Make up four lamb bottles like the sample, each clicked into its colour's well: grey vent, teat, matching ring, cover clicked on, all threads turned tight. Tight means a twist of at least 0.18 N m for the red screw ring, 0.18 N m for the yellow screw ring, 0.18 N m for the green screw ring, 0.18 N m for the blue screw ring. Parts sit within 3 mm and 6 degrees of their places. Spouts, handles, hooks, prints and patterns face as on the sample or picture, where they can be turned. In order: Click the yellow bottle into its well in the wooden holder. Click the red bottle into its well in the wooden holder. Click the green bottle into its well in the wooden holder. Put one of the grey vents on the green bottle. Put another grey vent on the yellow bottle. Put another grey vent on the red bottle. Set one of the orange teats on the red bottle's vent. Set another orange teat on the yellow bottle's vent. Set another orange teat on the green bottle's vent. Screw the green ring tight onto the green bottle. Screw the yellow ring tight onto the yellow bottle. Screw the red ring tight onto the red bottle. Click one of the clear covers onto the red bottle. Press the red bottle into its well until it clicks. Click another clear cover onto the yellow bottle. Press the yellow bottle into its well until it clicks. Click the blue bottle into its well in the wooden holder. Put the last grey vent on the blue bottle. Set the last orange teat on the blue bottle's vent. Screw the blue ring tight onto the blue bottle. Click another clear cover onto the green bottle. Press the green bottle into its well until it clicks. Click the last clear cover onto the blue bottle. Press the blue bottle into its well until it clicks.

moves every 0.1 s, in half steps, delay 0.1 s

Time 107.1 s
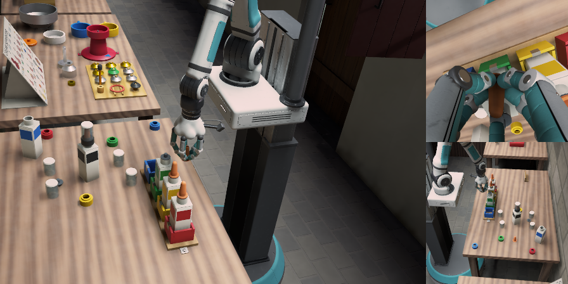C534 R504721559500600499422499437016t500484646i514496646m510513646r490514647l485495647e534573607

R439464499500460500500
R449478501500466500500
R467496500502478502500
R484510501502488502500
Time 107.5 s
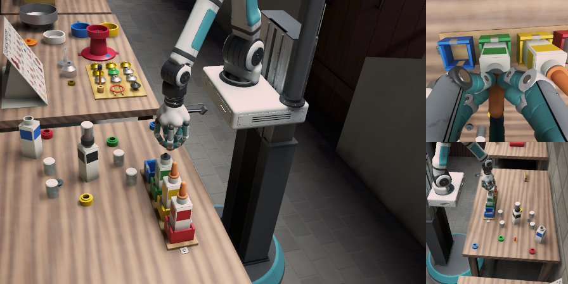C534 R492714559501600500442500418016t500484646i514496646m510513646r490514647l485495647e532573608

R496510501
Rm497497498r504497497
hold
hold
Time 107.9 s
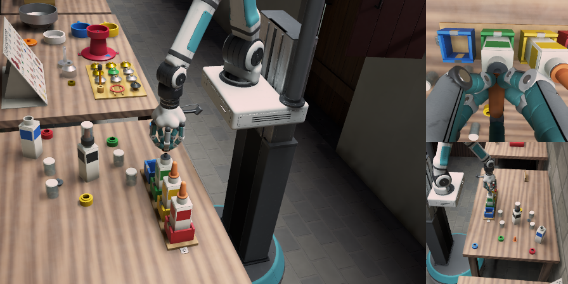C534 R490716559500600500445500416016t500484646i514496646m510513646r490514646l485495647e531573607

R502510502
R502520500498500500500
R502524500
R500522502
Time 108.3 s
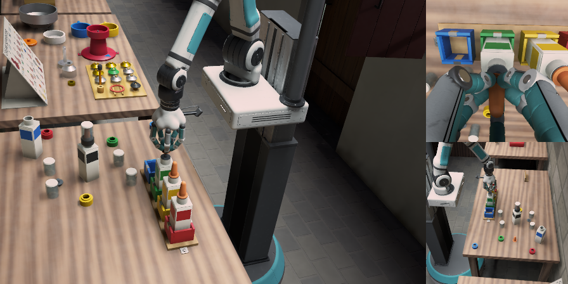C534 R491720558500600500445500416016t500484646i514496646m510513646r491514646l485495647e529574604

R501520504
R502516502r502497498
R502510502
hold
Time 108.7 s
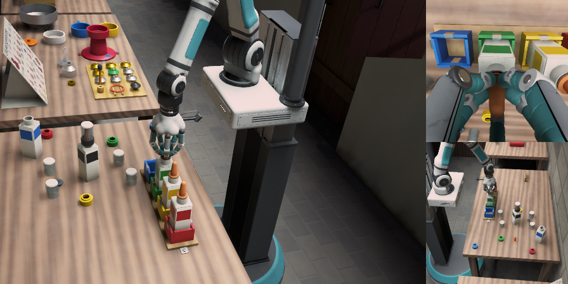C534 R491724559500600500445500416017t500484646i514495647m510513646r490514646l484495647e527576602

hold
R500500502500502500500t500501499i498501499m498498499r501498499l503501499
R500500502500504500500t500499500i499500500m500499500r500499500l501500500
R500500502i501500500m500501500r500501500l499500500
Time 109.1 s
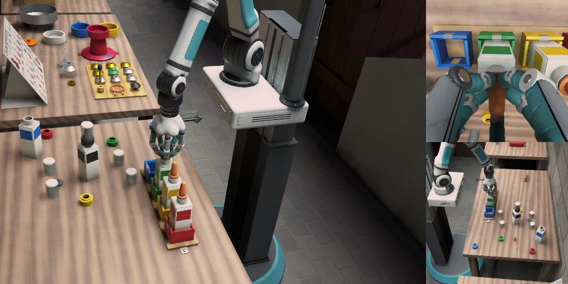C534 R491724559500600500444500417018t500483646i515495647m510513647r490514646l484495647e527576602

Rm500501500r500501500
R498502502t500499500m500501500r499501500
Ri501500500m501502500r499501500l499499500
Rt500494500i505498500m503505500r497504500l495498500
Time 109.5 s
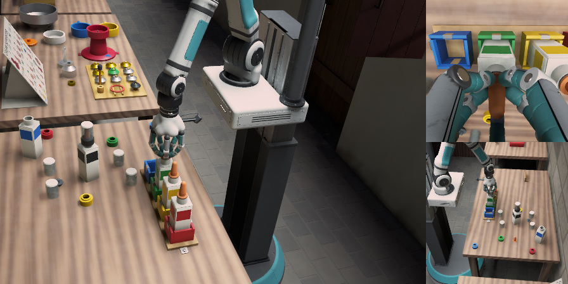C534 R490724558500600500444500417020t500482646i516495647m511514647r489516646l483495647e526576601

R500498502t500491500i511496499m505507500r495507500l490496499
R500488502500498500500t500489500i513496499m506509500r493509500l489496499
R501472504500496500500t500489500i513496500m507509500r492510500l489496500
R501446504t500489500i511496500m507510500r492510500l489497500
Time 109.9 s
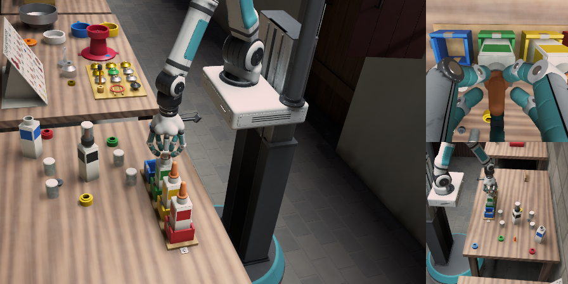C534 R490721558500600500445500416041t500471646i527491646m517523647r483524646l473491646e528575603

R499428508t500489500i511496500m507510500r492510500l489497500
R489430518500502500500t500492500r495507500
R476446532500504500500r498503500
R462480550500508500500
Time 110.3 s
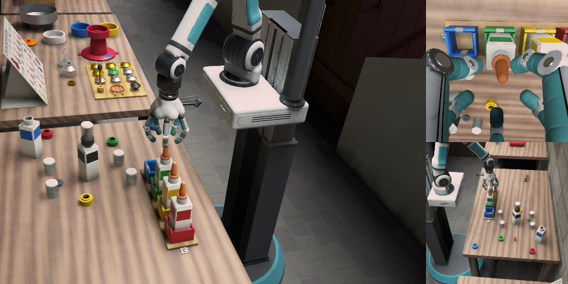C534 R486707563500600499443499418064t500460646i538487646m523532647r476533646l462488646e535571614

R450516564500510500500
R440542574500510500500
R437556580502510500500
R436560584502512500500
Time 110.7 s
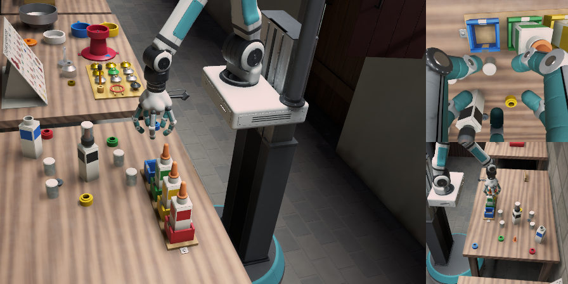C534 R475715577501600499438500422064t500460646i538487646m524532647r476533646l462488646e527573614

R436562584502512502500
R436562584500512502500
R436560584500512502500
R436560584502512502500
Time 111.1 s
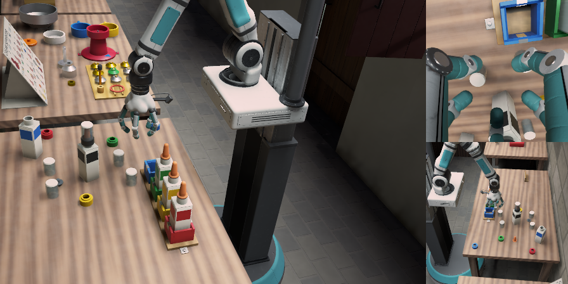C534 R461728595501600499431500428064t500460646i538487646m524532647r476533646l462488646e510579614

R436562584502512500500
R436562584502510500500
R434562584502510502500
R436560584502512502500
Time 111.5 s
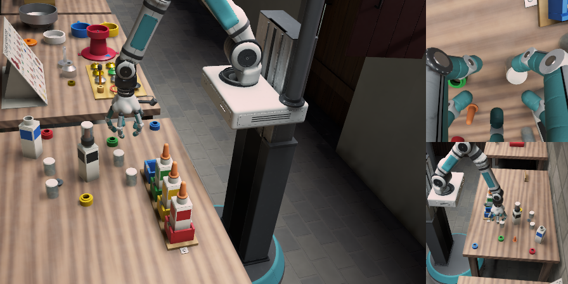C534 R445744616501600500424500435064t500460646i538487646m524532647r476533646l462488646e493589620

R439560580500512502500
R447558568500510502500
R460554552502508502500
R478542531502506502500
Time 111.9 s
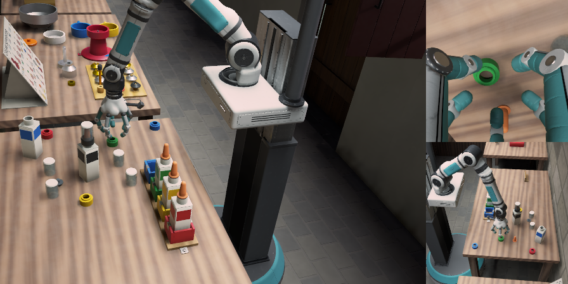C534 R435755628500600499420500440064t500460646i538487646m524532647r476533646l462488646e480601628

R494528513502504500500
R499512504
hold
R500498500500500502500
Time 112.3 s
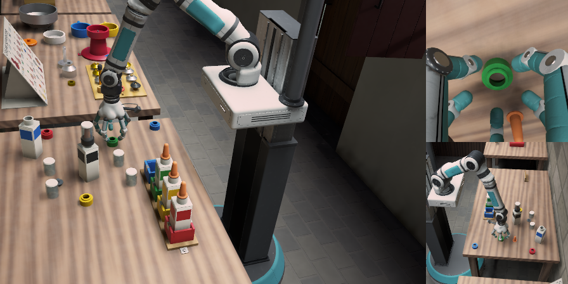C534 R433759630501600500419501441064t500460646i538487646m524532647r476533646l462488646e477604629

hold
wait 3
R502498498
hold
hold
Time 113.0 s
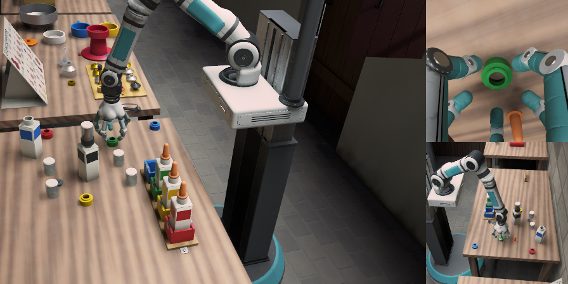C534 R433759629500600500419500441064t500460646i538487646m524532647r476533646l462488646e478604629

hold
R502508500t500503500i498501500m498497500r502498500l503501500
R502518502t500504500i497501500m497496500r503497500l504501500
R502528502t500504500m497496500l504501500
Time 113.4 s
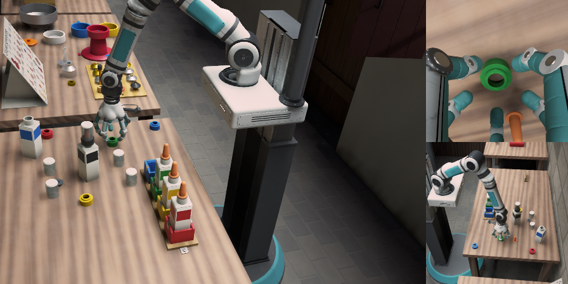C534 R433761630500600500419500441060t500462646i537488646m522531647r477531646l464488646e476606629

R502536502t500504500i497501500m497496500r502497500l504501500
R502530500t500504500i497501500m497496500r502496500l504501500
R502520500t500504500i497501500m497496500r502497500l504501500
R502510500t500504500i497501500m497496500r502497500l504501500
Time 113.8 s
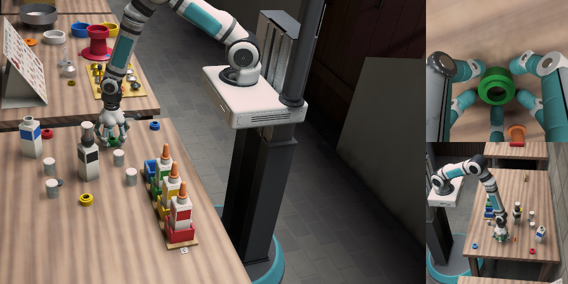C534 R433768630500600500419500441050t500467646i534489646m519526647r480527646l468490646e473611629

Rt500504500i497501500m497496500r503497500l504501500
Rt500504500i497501501m497496500r503497500l504502500
Rt500504500i497501501m497496500r502497500l504502500
Rt500504500i496502500m497496500r502496500l504502500
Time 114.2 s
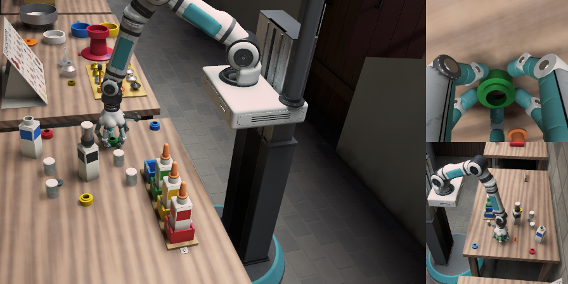C534 R434768630500600500419500441042t500471647i531490647m517523647r483524646l472491647e473611629

Rt500499500i495502500m500500499r502496500l500499500
R502496500i495502500r499500500
R502488500500492500500i495501500r499501500l499500500
R502476500500482500500t500501499i499500499m499499499r501499499l502501499
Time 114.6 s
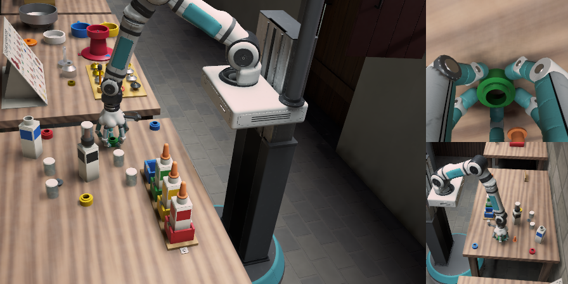C534 R433767630500600500421500439042t500470647i526491647m517523646r482524647l471490647e473611629

R507458493500468500500t500507497i492503496m494492496r507492496l510504496
R517446483500454500500t500513495i485505492m489485492r511485492l518506492
R533442461500442500500t500516493i480507489m487482489r514481489l522507489
R547442443500432500500m487483490
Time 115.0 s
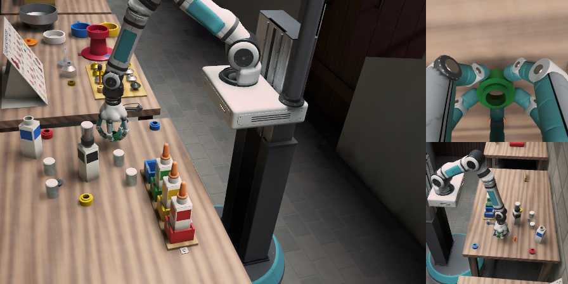C534 R439755623500600500450500413037t500473646i525492646m515521646r484522646l473491646e480601626

R553440434500426500500t500514494r512482490
R555440433500426500500
R557440431500424498500
R557440431498424498500
